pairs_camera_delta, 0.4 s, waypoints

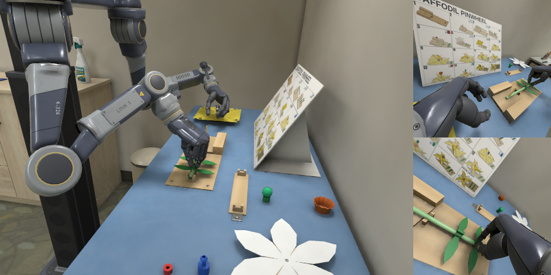R -33 73 743, -3 93 36, 97 12 -21, 0, tips 15 37 124, 17 54 126, 7 45 63, -10 43 56, -22 42 51. L 28 -97 1055, -35 84 -42, -91 -19 38, 26, tips 15 -26 125, 24 -68 125, 6 -67 125, -10 -41 66, -21 -39 60. Base. Camera 1182, 3 -92 -39

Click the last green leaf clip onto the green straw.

R: position x=+0 y=+2 z=+1 rotation rx=+1.7 ry=+0.1 rz=-0.2 grip=+1 thumb thumb_x=+0 thumb_y=+0 thumb_z=+0 index index_x=+0 index_y=+0 index_z=-1 middle middle_x=+0 middle_y=+0 middle_z=+0 ring ring_x=+0 ring_y=+0 ring_z=+0 little little_x=+0 little_y=+0 little_z=+0 | L: position x=+0 y=+0 z=+0 grip=-1 thumb thumb_x=+0 thumb_y=+0 thumb_z=+0 index index_x=+0 index_y=+0 index_z=+0 ring ring_x=+0 ring_y=+0 ring_z=+0 little little_x=+0 little_y=+0 little_z=+0 | base forward=+0 left=+0 turn_left=+0.0
